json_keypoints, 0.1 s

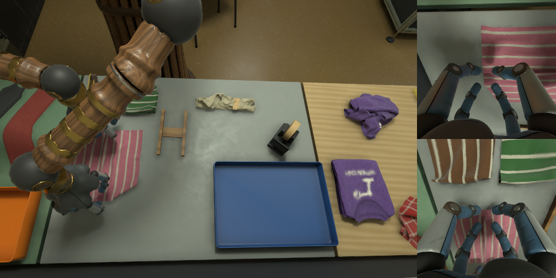R 549 -53 50, -5 1 -100, 71 70 -3, 42, tips 0 -31 179, 31 0 179, -1 31 179, -32 2 180. L 792 -55 50, 5 0 -100, -71 -71 -3, 43, tips 0 31 179, 31 1 179, 1 -32 179, -31 -1 179. Base. Camera 890 266 800, -37 7 -93, 1 100 7
{"right": {"points": [554.1, -53.4, 170.3, 526.7, -74.3, 51.3, 570.5, -30.8, 49.6], "thumb": [0.0, -30.7, 178.8], "index": [30.7, 0.3, 179.1], "middle": [-0.7, 30.7, 179.2], "ring": [-31.8, 1.7, 179.6]}, "left": {"points": [786.7, -55.2, 170.2, 770.1, -78.0, 49.3, 814.8, -33.0, 51.3], "thumb": [0.0, 31.5, 178.9], "index": [31.2, 0.8, 178.8], "middle": [1.1, -31.6, 178.8], "ring": [-31.2, -1.1, 179.2]}, "base": [0.0, 0.0, 0.000]}

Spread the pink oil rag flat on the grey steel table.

{"right": {"points": [558.7, -54.9, 167.5, 529.5, -75.4, 48.7, 573.9, -31.2, 46.7], "thumb": [0.0, -31.2, 178.7], "index": [32.0, 0.3, 179.1], "middle": [-0.5, 31.1, 179.0], "ring": [-30.9, 0.9, 179.1]}, "left": {"points": [783.0, -56.1, 167.8, 769.1, -78.5, 46.7, 812.8, -34.6, 49.5], "thumb": [0.0, 30.5, 178.9], "index": [31.2, -0.2, 179.0], "middle": [0.1, -30.8, 178.9], "ring": [-31.5, -1.0, 179.0]}}
